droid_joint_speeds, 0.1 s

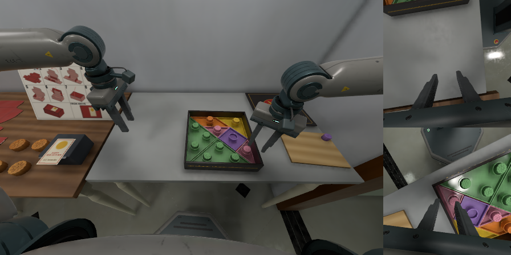R joints 117 50 -111 138 -78 78 -67, 416 -224 882, 0 1 -100, 51 86 1, 39. L joints 117 57 -104 130 -73 88 -18, 450 275 931, 0 0 -100, -100 -3 0, 49. Torso joints 567. Base. Camera 132 6 1289, 66 5 -75, 7 -100 0

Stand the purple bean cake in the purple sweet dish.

[0.02, 0.52, -0.06, -0.32, -0.05, 0.31, -0.39, 0.69, 0.00, 0.00, 0.00, 0.00, 0.00, 0.00, 0.00, 0.62, 0.000, 0.000, 0.000, 0.00]
